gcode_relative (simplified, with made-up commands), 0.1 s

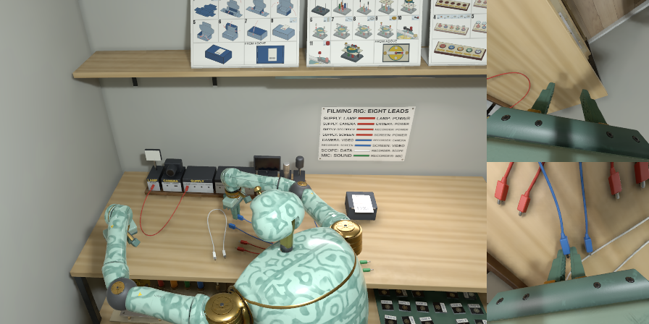R 651 -158 41, -2 -4 -100, -41 91 -3, 11. L 700 333 135, 36 1 -93, -1 100 1, 50. Base. Camera -508 572 1262, 68 -46 -57, -58 -81 -4

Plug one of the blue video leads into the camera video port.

T1 G91 G1 X-22.9 Y-16.4 Z5.7 A0.9 B0.2 C0.0 S0.0
T2 G91 G1 X-5.7 Y-17.7 Z-1.3 A-1.8 B2.4 C3.1 S49.7
